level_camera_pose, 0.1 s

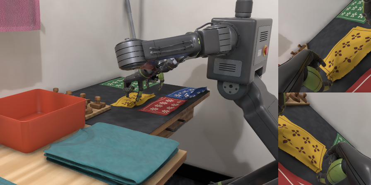R 83 392 1493, -12 99 6, -91 -13 40, 26, tips 15 18 124, 15 76 126, 6 43 74, -10 41 66, -21 39 60. L -22 390 1312, -11 99 7, 78 13 -61, 26, tips 15 -18 124, 15 -75 126, 6 -44 74, -10 -40 66, -21 -39 59. Base. Camera 1201, 1 27 96, 100 -2 0
R521598623488599506409487540026t500500500i500500500m500500500r500500500l500500500 L495598578489599507578513439026t500500500i500500500m500500500r500500500l500500500 B500500500

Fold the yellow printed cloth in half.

R521597623488599506409487540027t500499500r500500499 L494597578489599507578513439026
